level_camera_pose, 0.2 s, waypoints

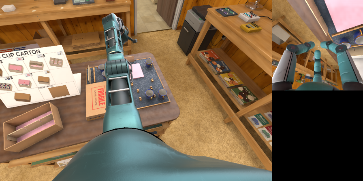R -118 499 675, -24 92 30, -75 2 -67, 19, tips 0 -18 152, 15 9 153, -15 9 153. Base. Camera 655, 0 83 55, 100 0 0
R471625419476592530425502433019t500500500i500500500m500500500 B500500500

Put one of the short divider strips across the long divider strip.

R471629419476592530425502433020
